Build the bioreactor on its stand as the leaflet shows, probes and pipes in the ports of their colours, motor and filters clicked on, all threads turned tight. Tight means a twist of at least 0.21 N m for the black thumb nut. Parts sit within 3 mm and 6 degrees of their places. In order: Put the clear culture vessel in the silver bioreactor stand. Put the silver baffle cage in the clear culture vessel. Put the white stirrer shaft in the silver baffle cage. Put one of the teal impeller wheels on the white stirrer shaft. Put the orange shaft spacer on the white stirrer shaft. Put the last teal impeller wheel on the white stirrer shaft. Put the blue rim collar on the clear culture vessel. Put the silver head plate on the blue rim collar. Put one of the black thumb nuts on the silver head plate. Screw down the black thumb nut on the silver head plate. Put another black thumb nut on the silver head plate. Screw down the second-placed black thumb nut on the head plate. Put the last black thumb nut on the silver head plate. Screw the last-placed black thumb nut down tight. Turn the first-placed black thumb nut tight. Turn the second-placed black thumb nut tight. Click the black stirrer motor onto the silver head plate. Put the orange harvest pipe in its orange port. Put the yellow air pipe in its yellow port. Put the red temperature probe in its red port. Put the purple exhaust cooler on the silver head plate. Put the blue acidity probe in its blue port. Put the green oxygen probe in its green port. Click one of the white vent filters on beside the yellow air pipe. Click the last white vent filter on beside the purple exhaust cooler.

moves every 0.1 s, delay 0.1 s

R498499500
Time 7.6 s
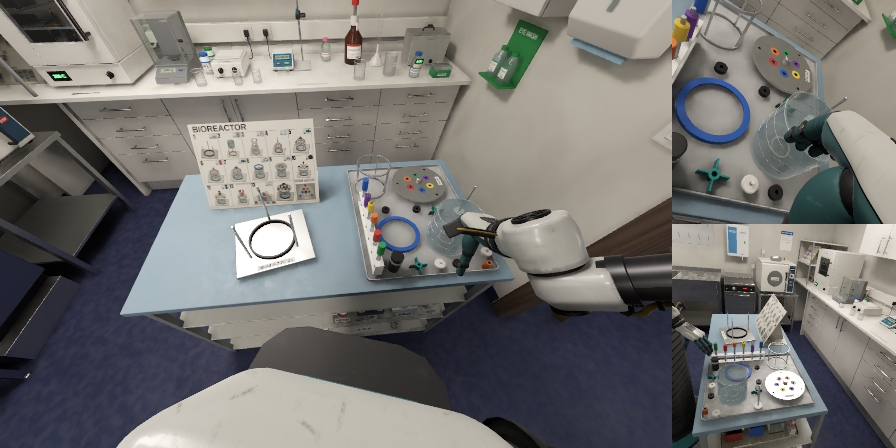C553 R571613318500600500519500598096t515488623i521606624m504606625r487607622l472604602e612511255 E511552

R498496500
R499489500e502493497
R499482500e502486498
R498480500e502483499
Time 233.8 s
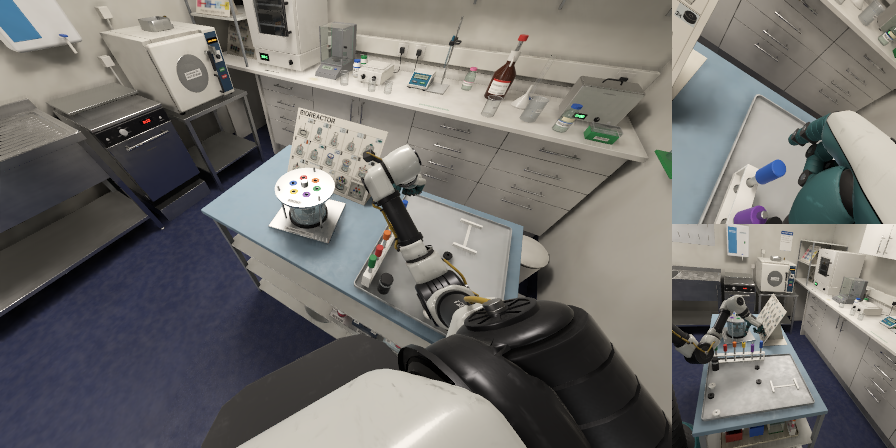C550 R552626383500600501561499579072t515488623i515606624m506544574r490540566l479539560e558620298 E475550

hold
hold
hold
R508497494500497500500t500510502i499490502
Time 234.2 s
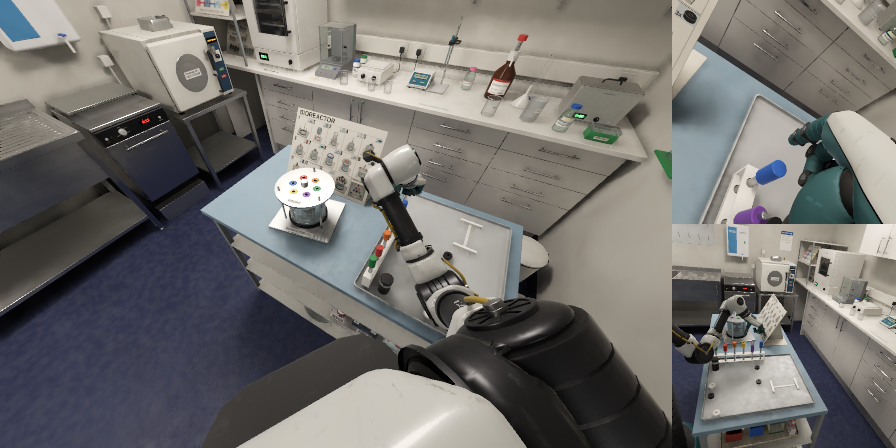C550 R552627383500600501561499579072t515488623i515606624m506544574r490540566l479539560e559620297 E475550

R517497490500494500500t500512502i499489502
R527505485500491500500t500513501i500487501
R532516482500489500500t500510500i500489500
R531528481500488500500t500509499i500490499
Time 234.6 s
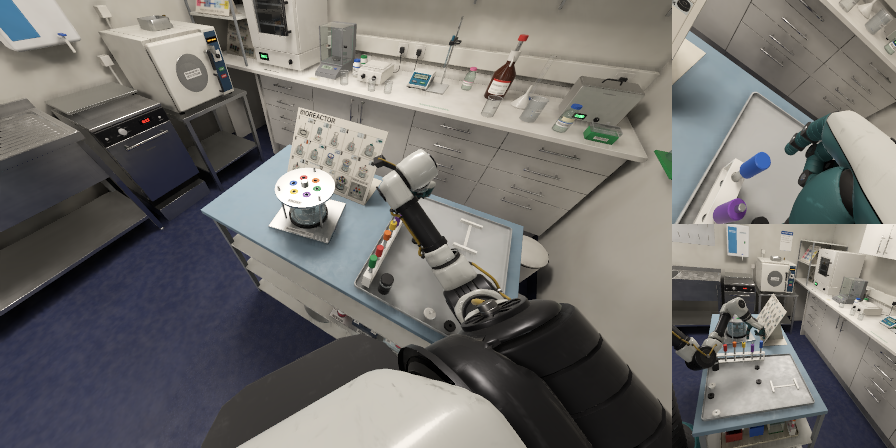C550 R560628379501600501554499584051t515501625i515591626m506544574r490540566l479539560e573617293 E475550

R526536483499489501500t500510500i500490500
R519538487499492501500t500511500i500490500
R513536491500494501500t500504500i500495500
R509533494500496500500t500502500i500497500
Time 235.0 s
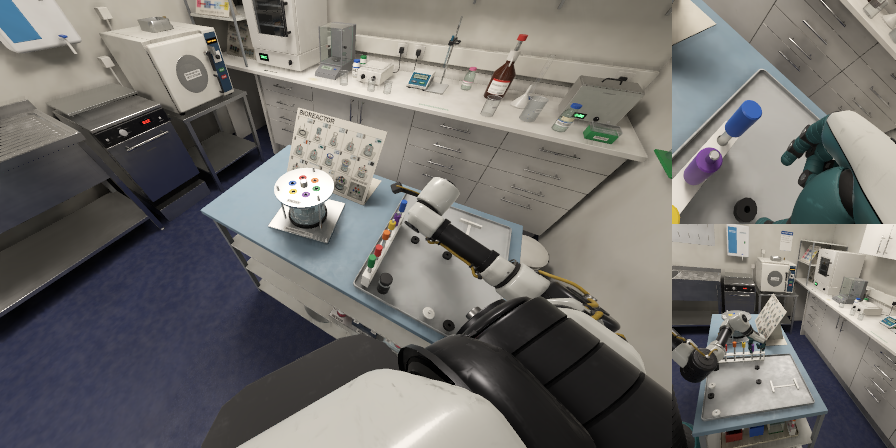C550 R570643374500600500542500591032t515514625i515579626m506544574r490540566l479539560e599602281 E475550

R507528496500497500500t500502500
R505523497500498500500t500503500i500499500
R504518497500498500500t501505499i501494499m500500499
R502511498t500502500i500499500m500500499
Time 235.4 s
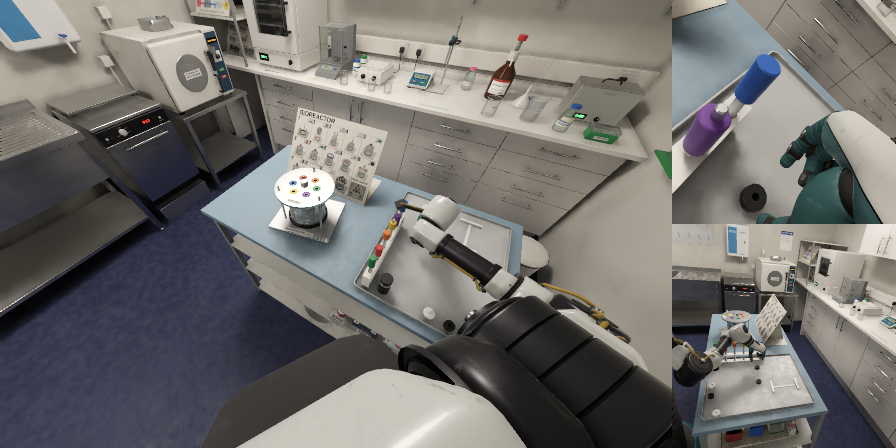C550 R573654372500600500538500593029t515516625i515577625m506544574r490540566l479539560e600603276 E475550

Ri500501500m500500501
Rm500500501
hold
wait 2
R499504500
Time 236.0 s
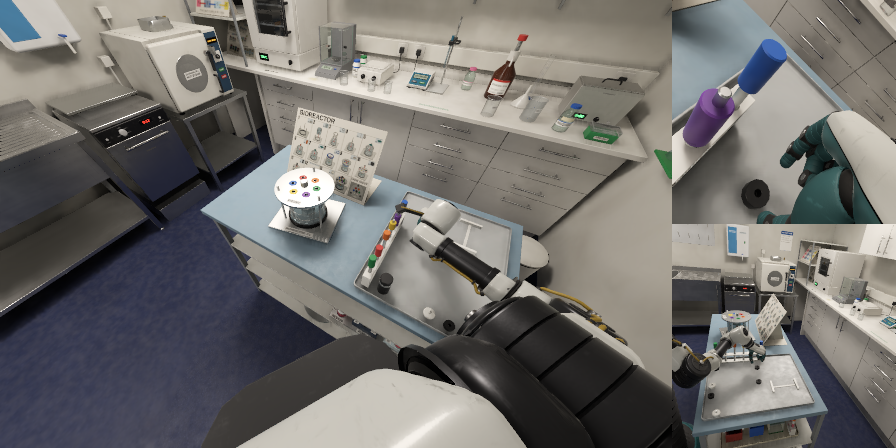C550 R574656371500600500537500593028t515517625i515577625m506544575r490540566l479539560e600605275 E475550

R499509501
R499513501
R499513501
R499514500
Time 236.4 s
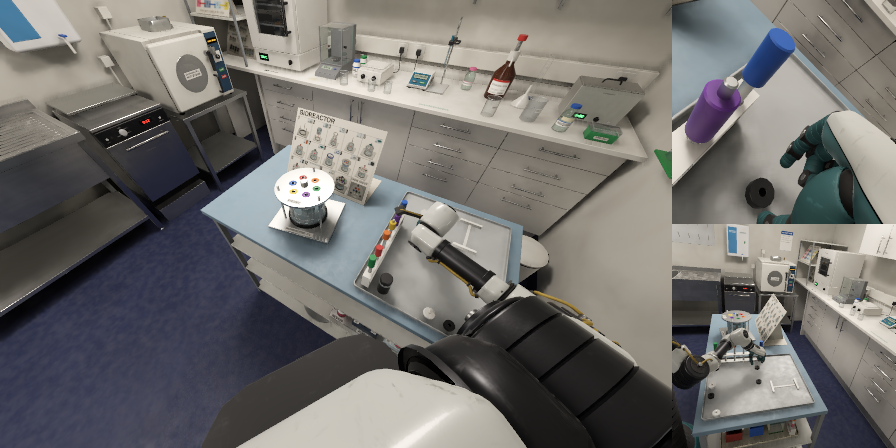C550 R574659372500600500537500593028t515517625i515577625m506544575r490540566l479539560e597608274 E475550

R499512500
R498510500
R499508500
R499506500
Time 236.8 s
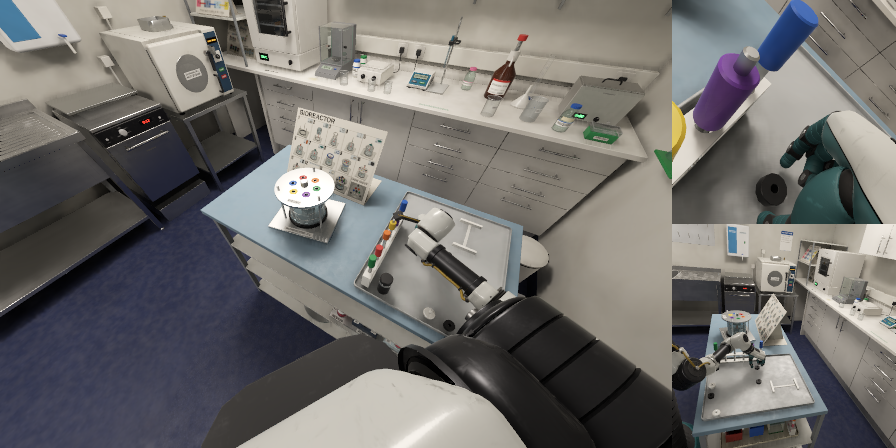C550 R574665372500600500537500593028t515517625i515577625m506544575r490540566l479539560e593612273 E475550

R499504500
hold
R499500499
hold
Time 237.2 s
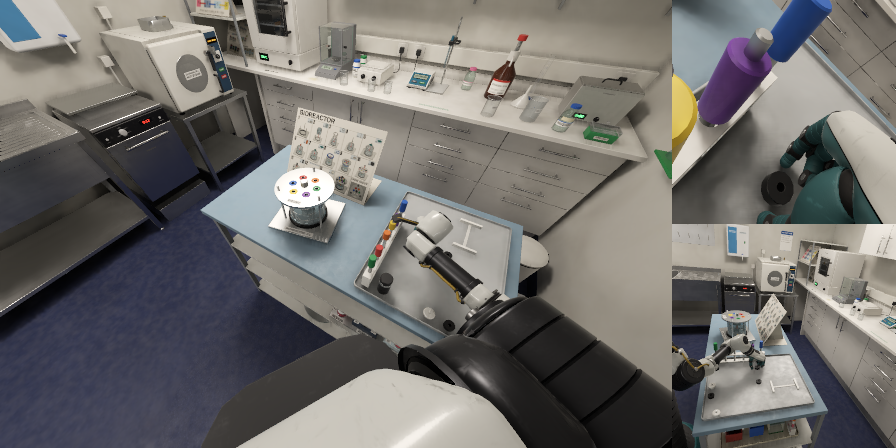C550 R574667372500600500537500593028t515517625i515577625m506544575r490540566l479539560e591614272 E475550

Rt500506500i500495500
hold
Rt500506500
Rt500505500i500496500
Rt500505500i500496500
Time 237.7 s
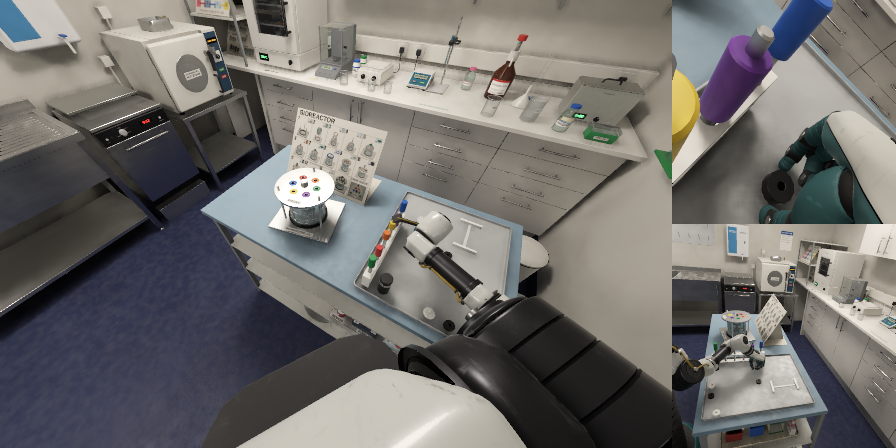C550 R574667372500600500537500593020t515523625i515572625m506543575r490540566l479539560e591614272 E475550

Rt500505500i500496500
Rt500505500i500495500
Rt500505500
Rt500503499i500497499m500500499
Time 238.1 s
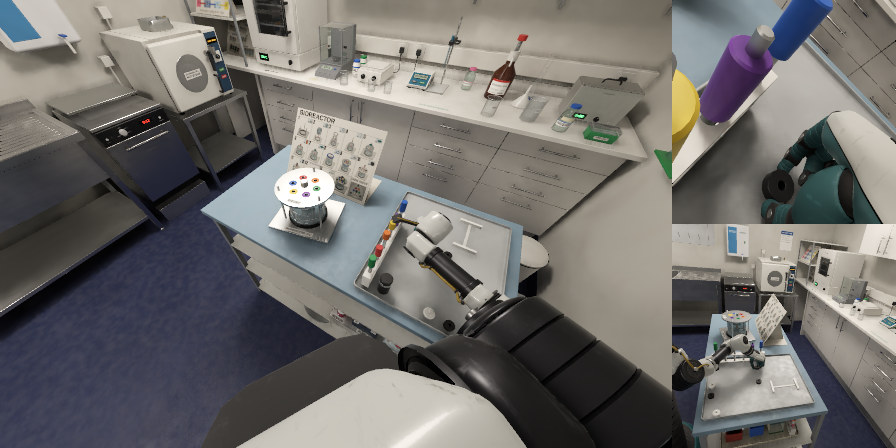C550 R574667372500600500537500593013t515528625i515568626m506543575r490540566l479539560e591614272 E475550

Rt501507497i501494498m500500498r500500498l500500498
Rt501511496i502489497m500500497r500500497
Rm500500497r500500497l501500497
Rm500500497r500500497
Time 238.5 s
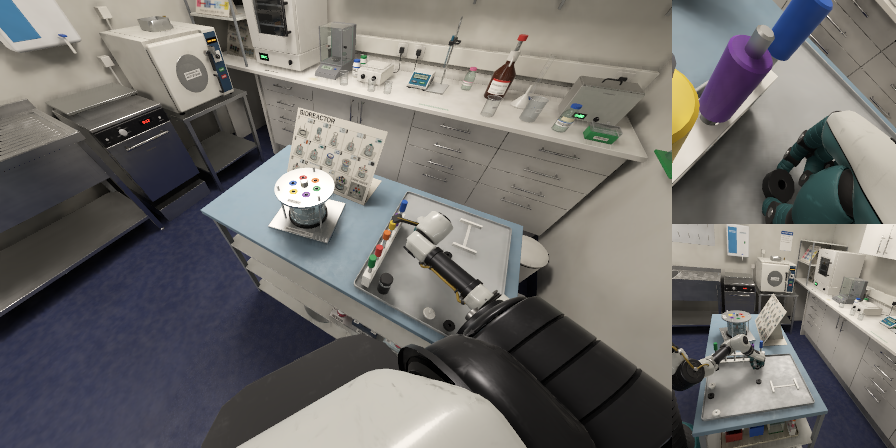C550 R574667372500600500537500593011t515530624i516568625m506544572r490540564l479539558e591614272 E475550

Rm500500497r500500497l501501497
Rm500500497r500500497
Rm500500497r500500497l500500498
Rm500500497r500501497l500500498
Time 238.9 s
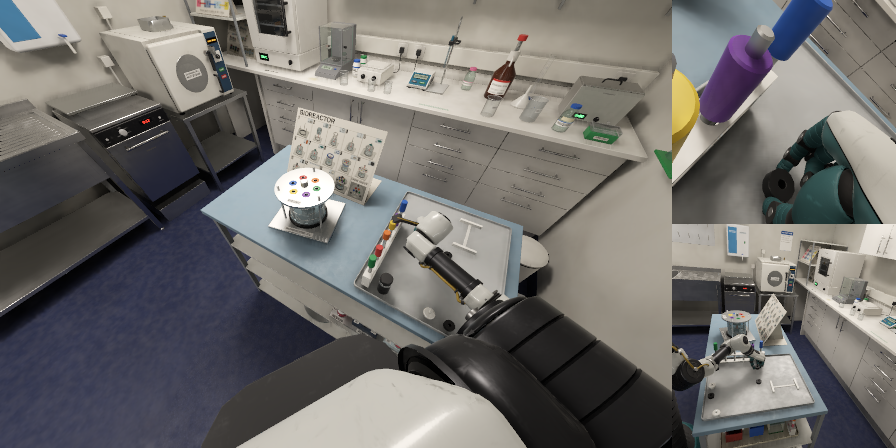C550 R574667372500600500537500593011t515530624i516568625m506544568r490540560l479540555e591614272 E475550

R499496500
R499486500m500500497r500501498l500501498
R498474500
R493460500501499499500
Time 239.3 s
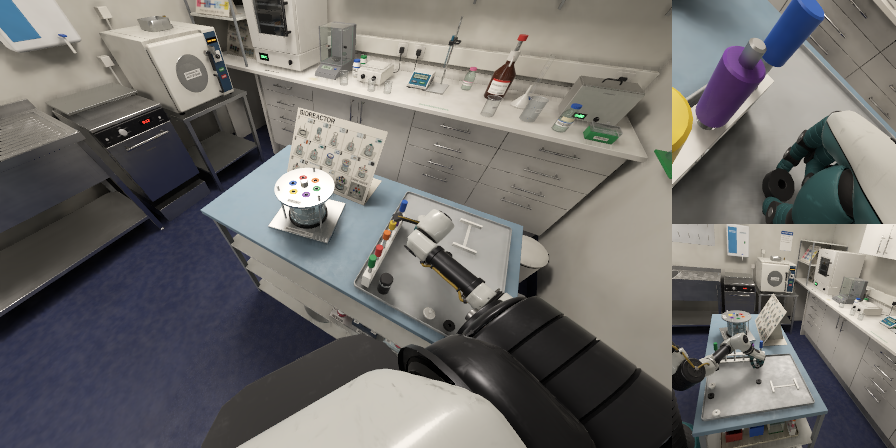C550 R574664372500600500537500593011t515530624i516568625m506544565r490541557l479540552e592613272 E475550

R485451499500498500500m500501498r500501499l500501499
R476444499500497500500
R470441499499497500500
R465441499500496500500r499501499
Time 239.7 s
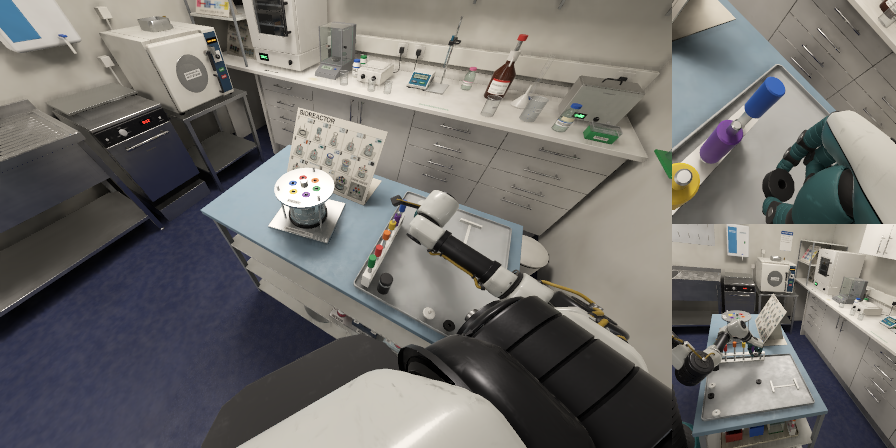C550 R567645372500600501535499594011t515530624i516568625m506545563r490542556l478541551e600603277 E475550

R461443500500495500500
R458445501499495500500
R455448502499494500500
R453456503500493499500
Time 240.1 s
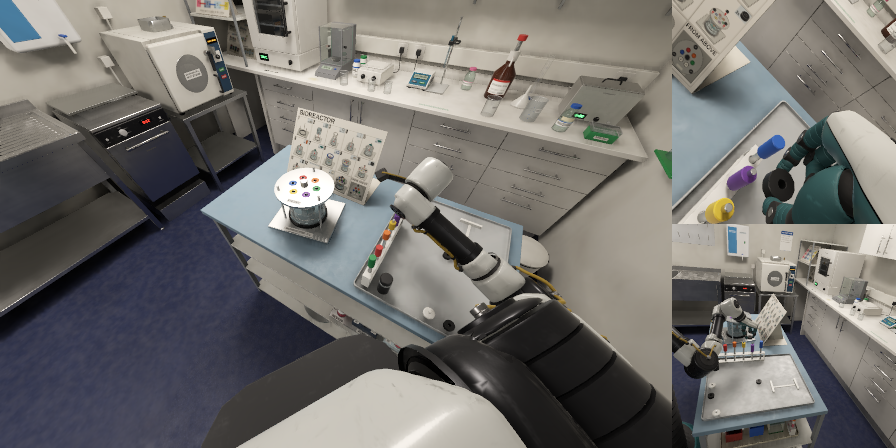C550 R552622371500600501529499596011t515530624i516568625m506545562r490542556l478541551e591608287 E475550

R450463503500493499500
R446476507499492500500
R440488512499489500500
R439497521500488499500
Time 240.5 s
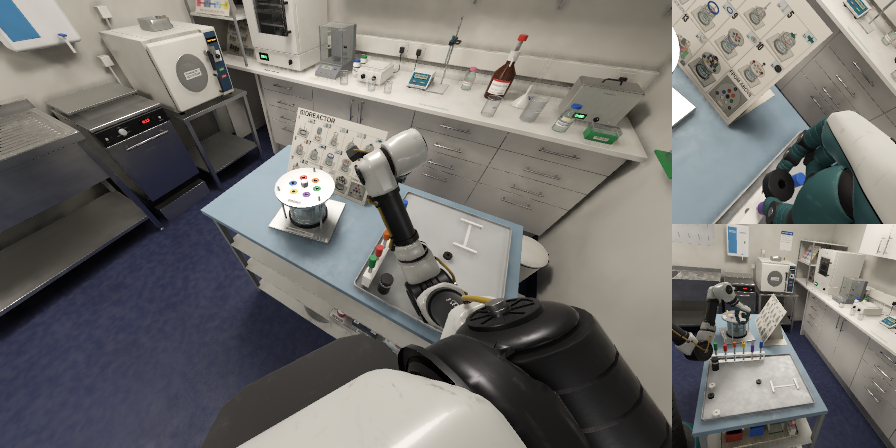C550 R533610374500600500518500598011t515530624i516568625m506545562r490542556l478541551e553620299 E475550

R441500530500487499500
R447501538500486500500
R452501543501486500500
R457500545501487500500
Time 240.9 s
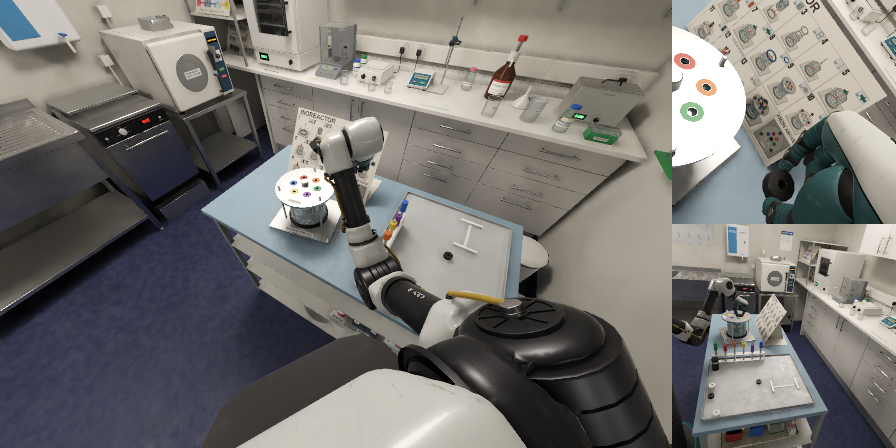C550 R510610387501600499499501600011t515530624i516568625m506545562r490542556l478541551e525616305 E475550

R460499545501488501500
R465499543501489501500
R469499541501489501500t502509498i500489497r500501500
R472499537501490501500
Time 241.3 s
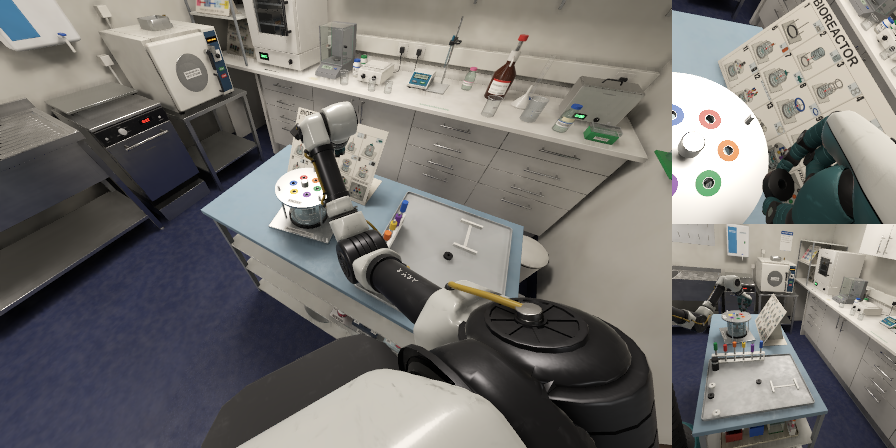C550 R494611405501600499482501598011t515530624i516568625m506545562r490542556l478541551e515604314 E475550

R476499534502492501500
R479500530502493501500
R483502527501494501500
R486506521501495501500
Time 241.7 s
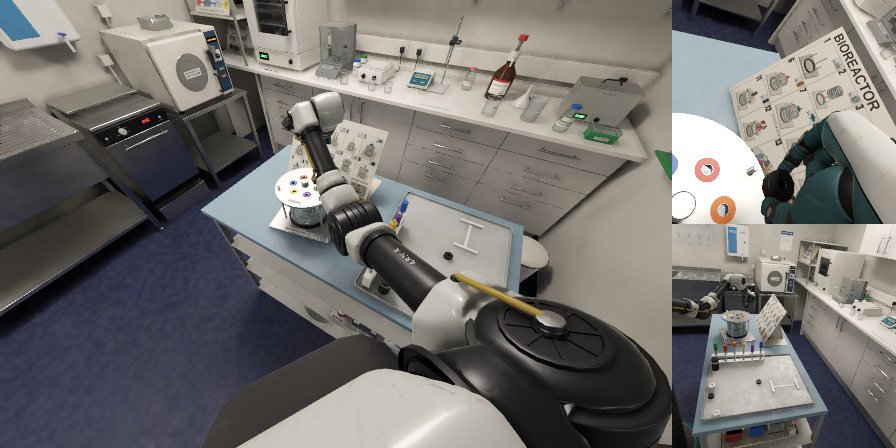C550 R484611418501600500470501595012t516529624i515567625m506545562r490543556l478542551e510590322 E475550

R490510516501497500500
R495511509501498500500
R499510504
R501507500t500510498
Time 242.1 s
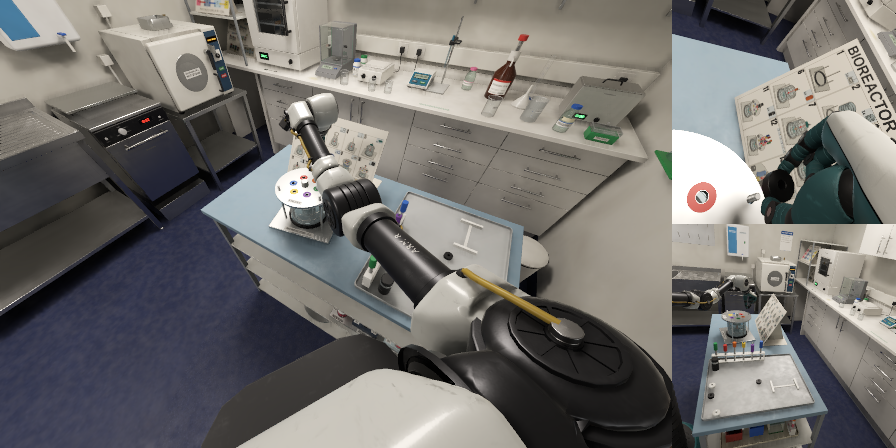C550 R480615424501600500465501594012t516529624i515567625m506545562r490543556l478542551e508579325 E475550

hold
hold
hold
hold
hold
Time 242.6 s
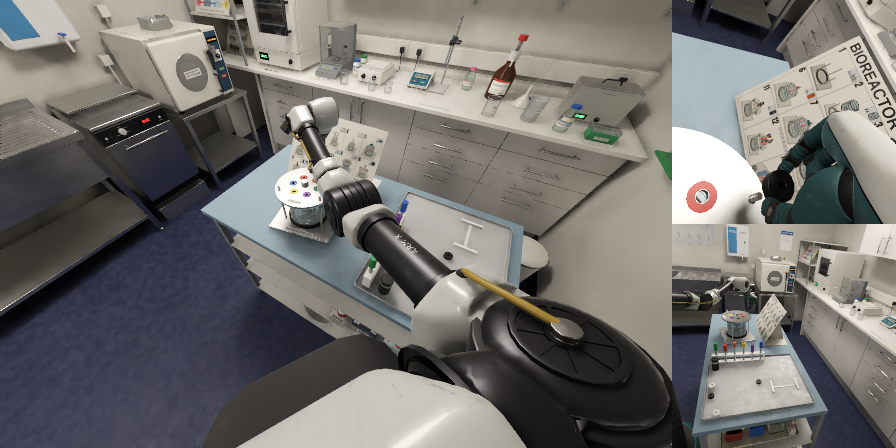C550 R481617425501600500465500594012t516529624i515567625m506545562r490543556l478542551e508579325 E475550

hold
hold
R500498497
Rt499510497i502490498
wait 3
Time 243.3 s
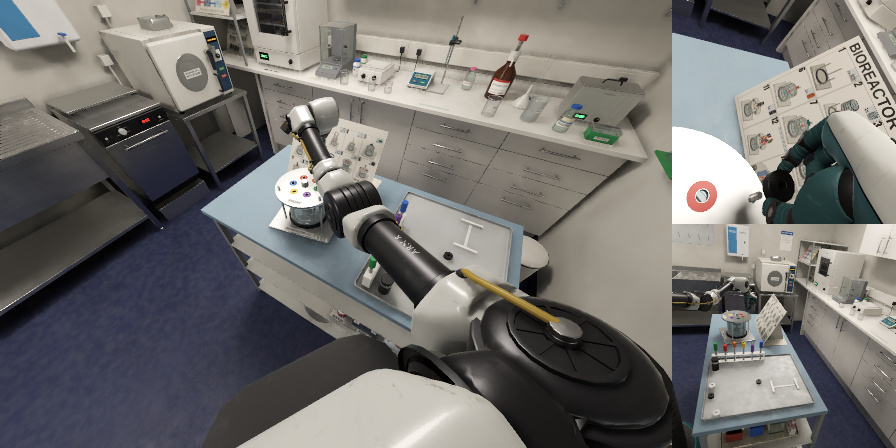C550 R481617425501600500465500594012t515529624i515567625m506545562r490543556l478542551e508580325 E475550

R500500497499500501500
R501502496
R501502496
hold
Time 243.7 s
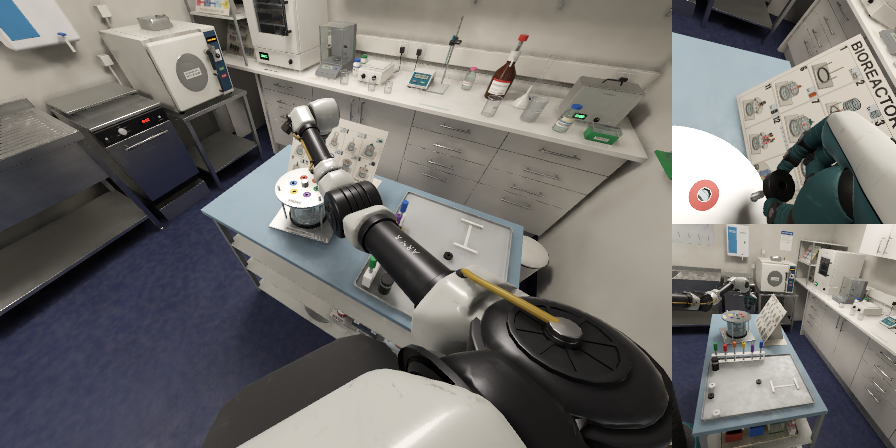C550 R481617424500600499465500594012t514529624i515567625m506545562r490543556l478542551e509580325 E475550

R500500498
R499502498t502510497
R499504498
R499503498
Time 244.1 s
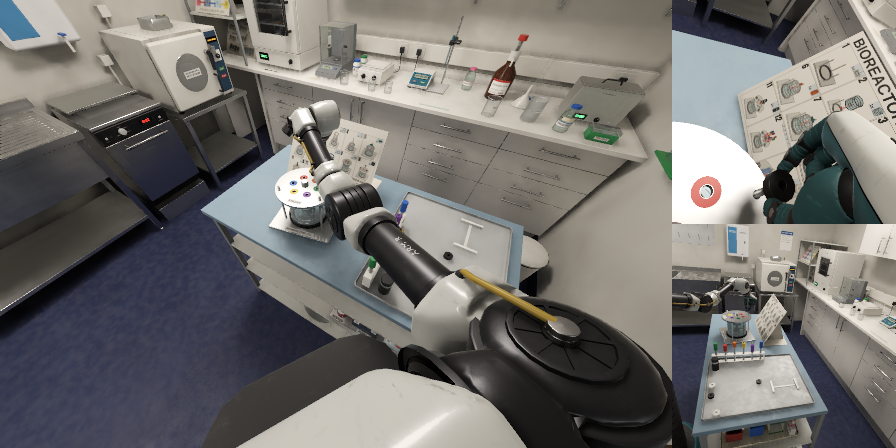C550 R481619424500600499465501594012t514529624i515567625m506545562r490543556l478542551e509581325 E475550

R500503498
R500503498
R500504498
R500504498
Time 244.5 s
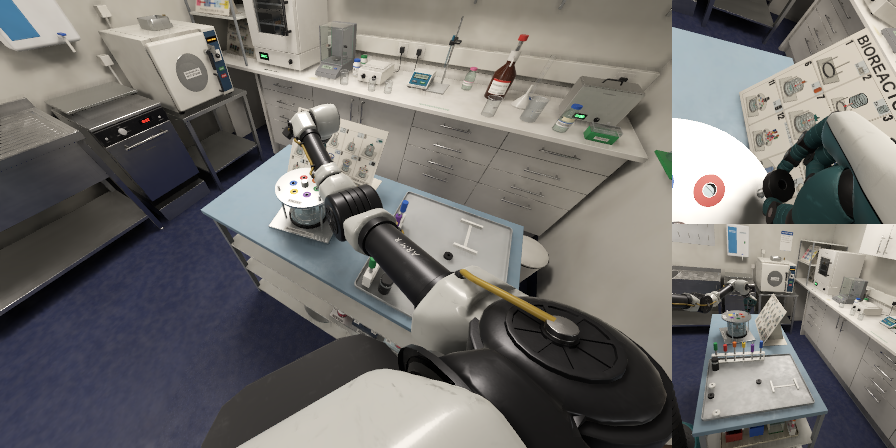C550 R481621424500600499465501594012t515529624i515567625m506545562r490543556l478542551e509582325 E475550

R500504498
R500504498
R500504498
R499504498
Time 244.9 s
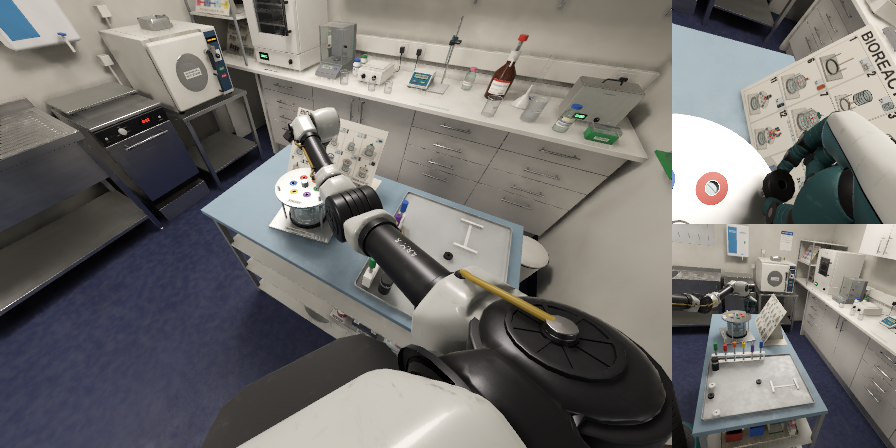C550 R481623424500600499465501594012t515529624i515567625m506545562r490543556l478542551e509582325 E475550

R499504498
R499504498
R500504498
R500503498
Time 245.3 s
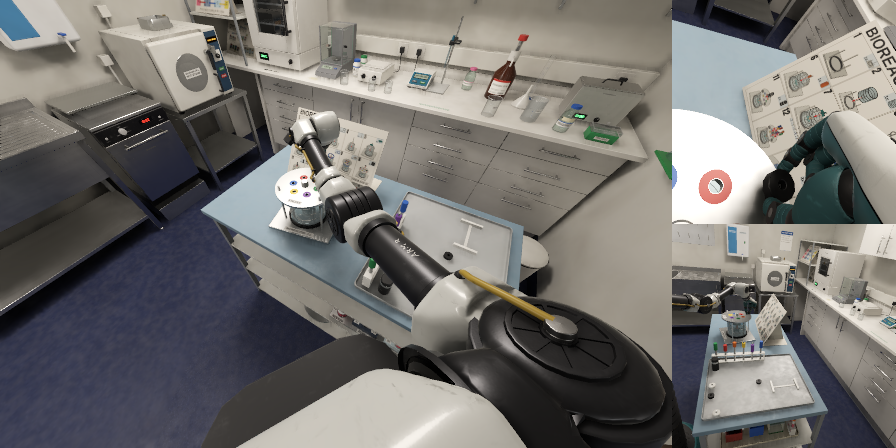C550 R481626424500600499465501594012t515529624i515567625m506545562r490543556l478542551e509583324 E475550

hold
R500498498
hold
R500498498
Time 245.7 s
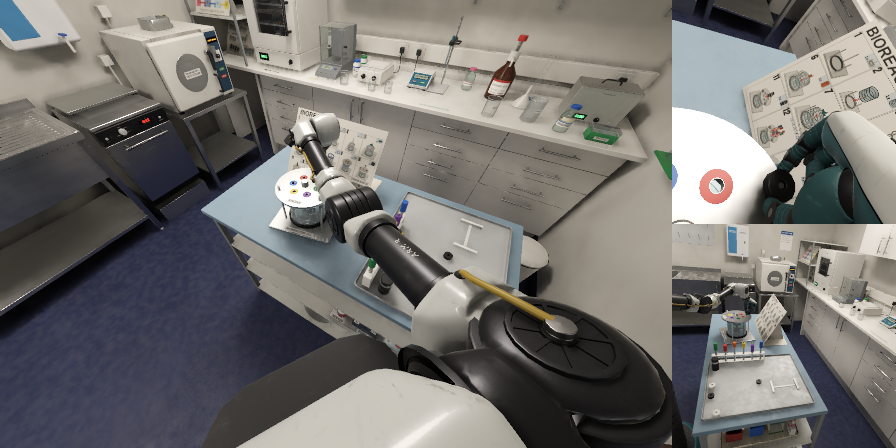C550 R481626424500600500465500594012t515529624i515567625m506545562r490543556l478542551e509583325 E475550

hold
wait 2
Rt501505499i501495499m500500501r500500501l500500501
Rt500496500i500504500m500500502r500499502
Rt498495500i501505500m500500503r500499502l500499502
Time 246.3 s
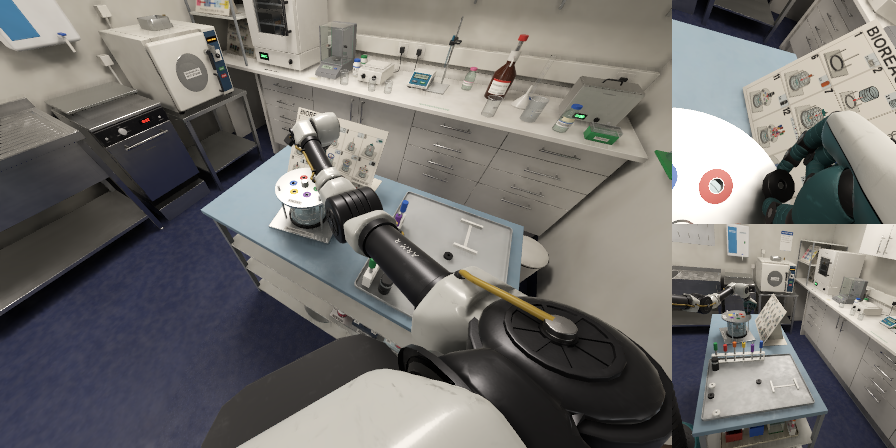C550 R481626424500600500465500594012t515529624i516568625m506545563r490543557l478542552e509583324 E475550

Rt493497500i506503500r500499502l501499502
Rt487502500i512498500m500500502r500500502
Rt485507500i515493500m500499502r500500502l501500502
Rt489509500i510492500
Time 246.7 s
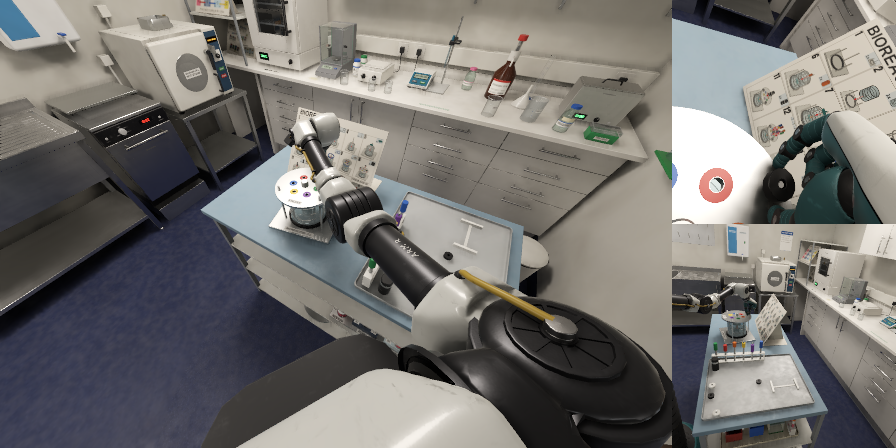C550 R481626424500600499465501594016t505526624i525570625m506545566r490542559l478541554e509583324 E475550

Rt497509499i503492499m500500502r500500501
Rt505510499i496491498r500500501
Rt509510499i494490498l500500501
Rt509505500i495493498
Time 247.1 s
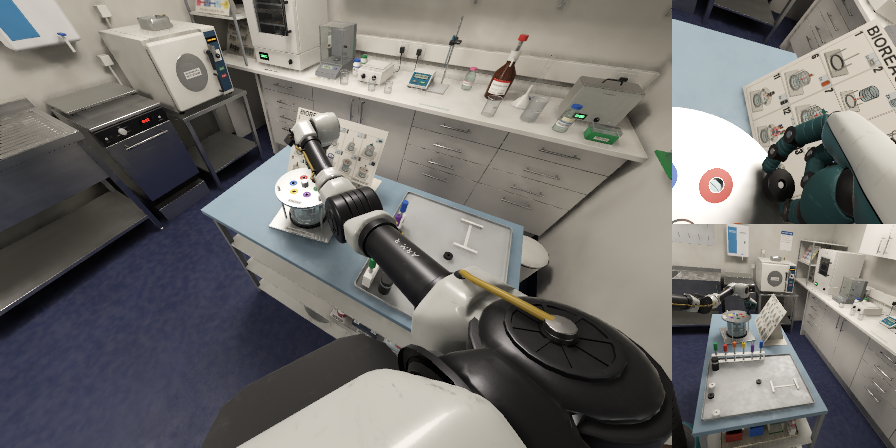C550 R481626424500600499465501594001t500536624i530561625m506544568r490542561l479541555e509583324 E475550

hold
Rt510505499i495494498m500500501
Rt511505499i494494498r500500501
Rt512505498i493495497
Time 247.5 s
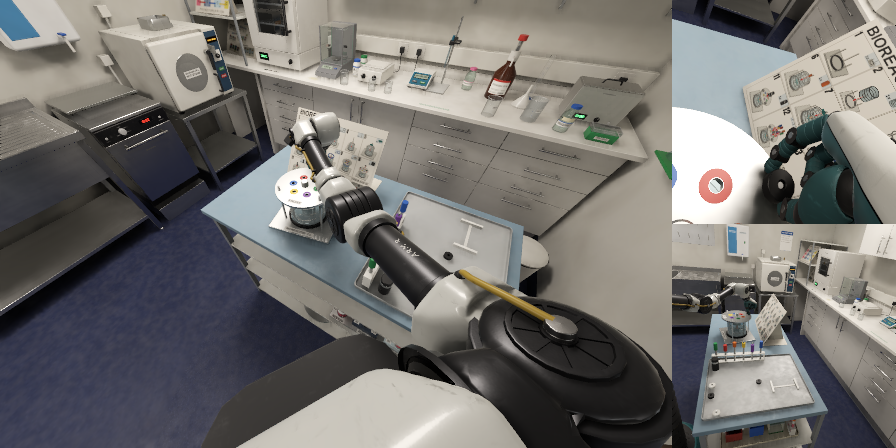C550 R481626424500600499465500594004t502534624i528562625m506544569r490542561l478541556e509583324 E475550

Rt512506498i492494497
Rt512507497i492493497
Rt512509498i494491498
Rt510510497
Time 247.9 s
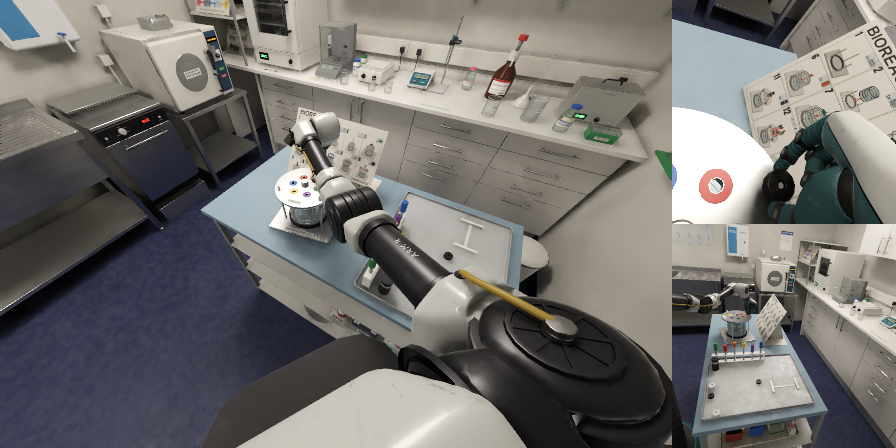C550 R481626424500600499465500594012t510529624i518567625m506544569r490542562l478541556e509583324 E475550

Rt505500500i497500500
Rt503497500i498503500
Rt502496500i499504500
Rt496497500i503503500
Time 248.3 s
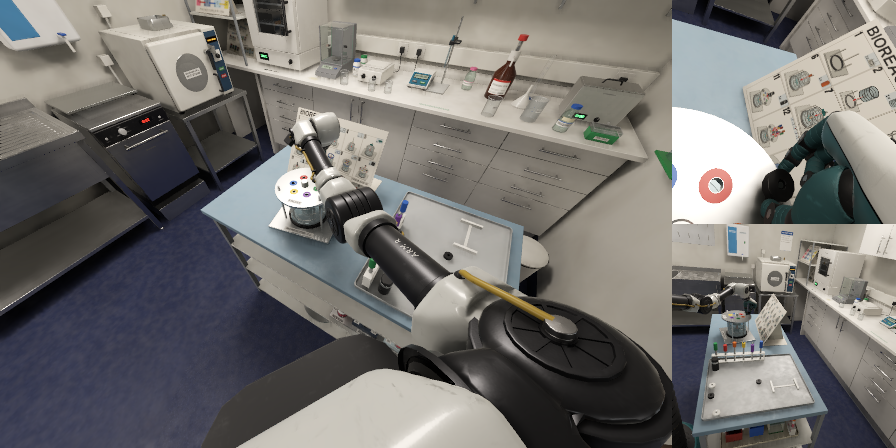C550 R481626424500600499465500594015t516527624i514570626m506544569r490542562l478541556e509583324 E475550

R500498498t489500500i511499500
Rt483505500i515495500
Rt485508499i514492499
Rt493509499i507492499
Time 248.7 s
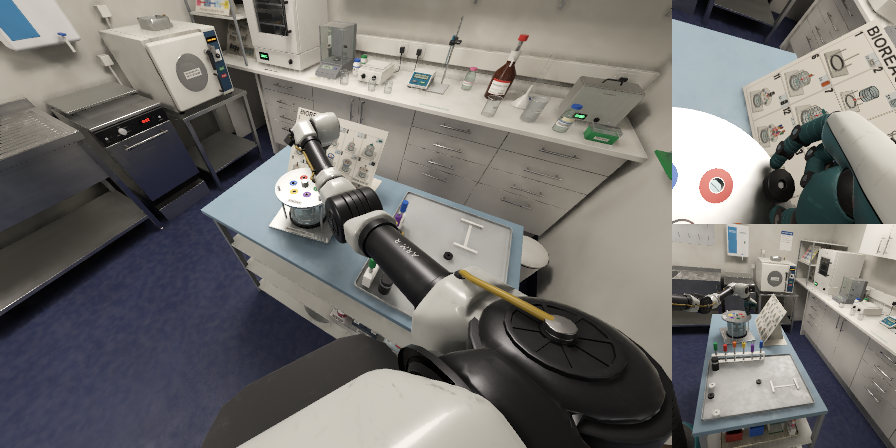C550 R481626424500600499465500594014t503527625i528568626m506544569r490542562l478541556e509583324 E475550

Rt502510500i499491499
Rt507511499i494490498
Rt509507500
Ri495493498
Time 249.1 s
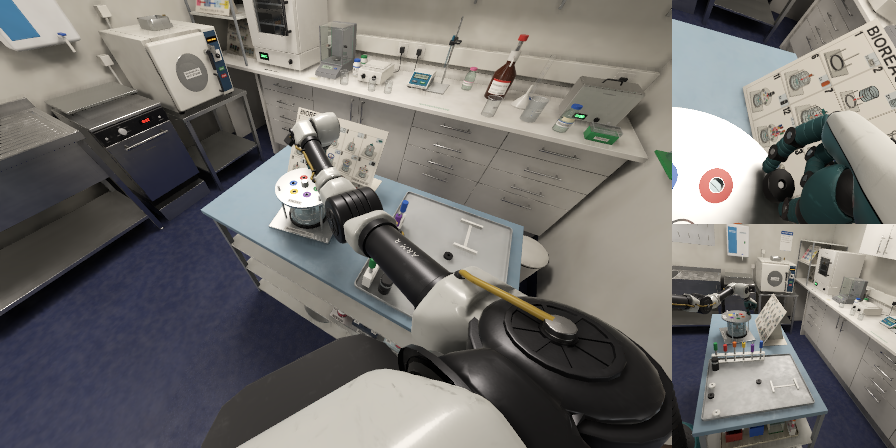C550 R481626424500600499465501594003t500535624i530562625m506544569r490542562l478541556e509583324 E475550

Rt509505499i495493498
Rt510505499i494493498
Rt511505498i493494497
Rt512506498i492493497
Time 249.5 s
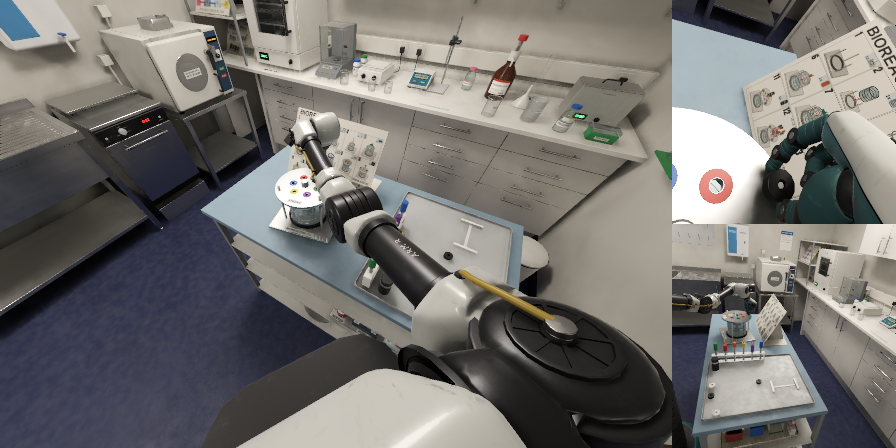C550 R481626424500600499465500594006t503533624i527563626m506544569r490542562l478541556e509583324 E475550

Rt513508497i493493497
Rt512509497i493491497
Rt510510497
Rt505501500i496499500
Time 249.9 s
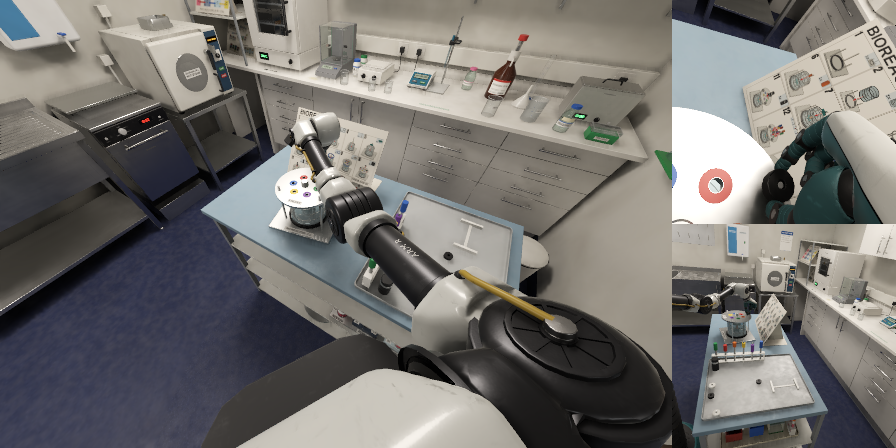C550 R481626424500600499465500594013t513529624i517568625m506544569r490542562l478541556e509583324 E475550

Rt503498500i499502500
Rt501496500i499504500
Rt499497499i501502499
Rt492499500i508500500
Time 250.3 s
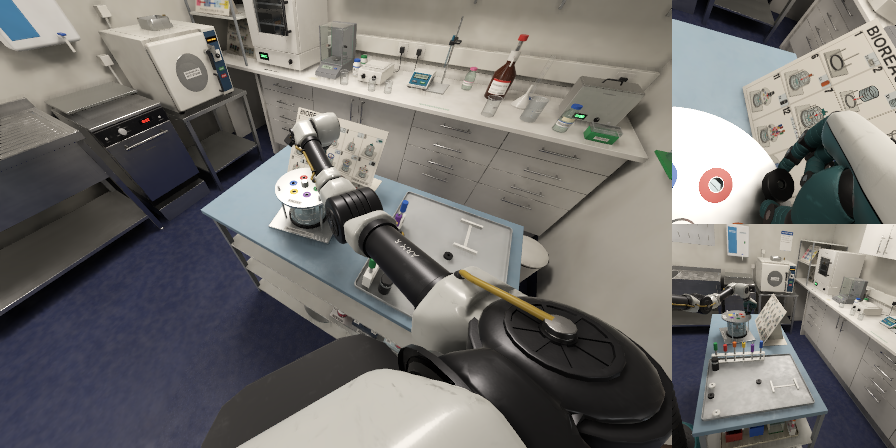C550 R481626424500600499465500594017t516526624i515571625m506544569r490542562l478541556e509583324 E475550

Rt485504500i514496500
Rt483508500i515493500
Rt489509500i509492500
Rt499509499i502492499
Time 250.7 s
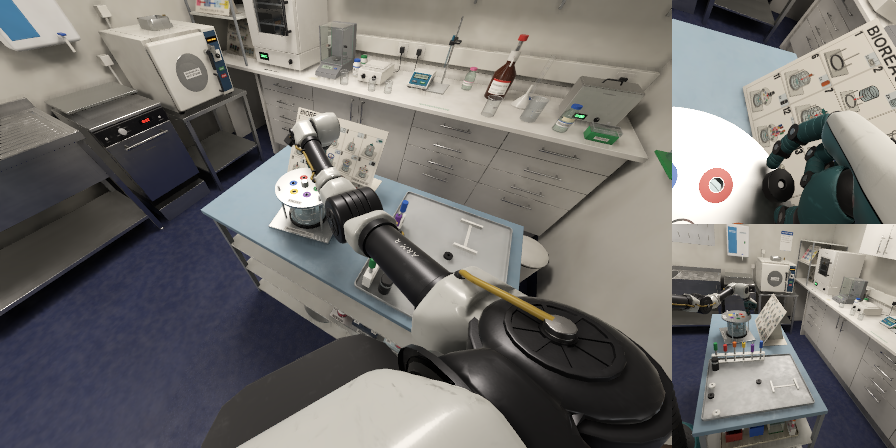C550 R481626424500600499465501594011t499530624i530566625m506544569r490542562l478541556e509583324 E475550

Rt506510499i496490498
Rt509510499i494490498
Rt509506500i495493498
Rt509505500i495494498
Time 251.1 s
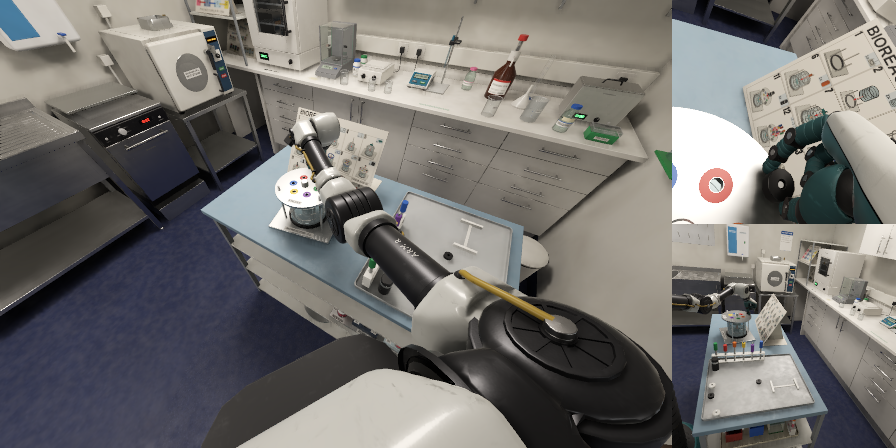C550 R481626424500600499465500594002t500536624i530561625m506544569r490542562l478541556e509583324 E475550

Rt510505499i495494498
Rt510505498i493494497
Rt511506498i492494497
Rt512507497i493493497
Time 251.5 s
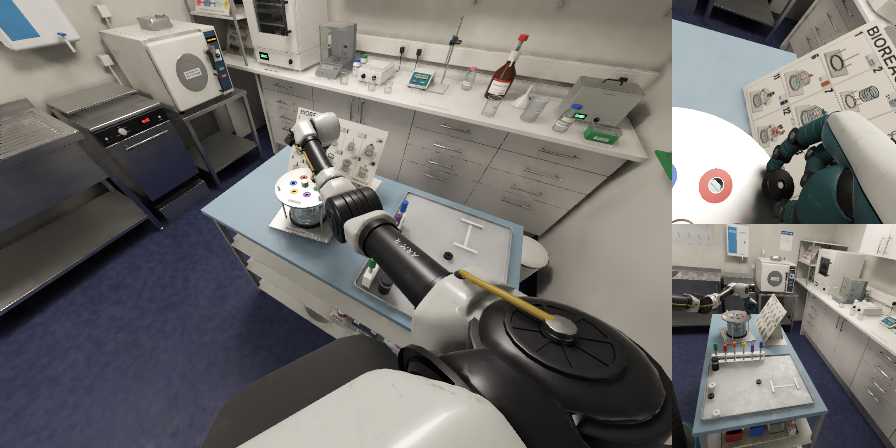C550 R481626424500600499465500594007t505532624i525564625m506544569r490542562l478541556e509583324 E475550

Rt511508497i493492497
Rt510509497
Rt508510497i497490498
Rt504499500i498501500
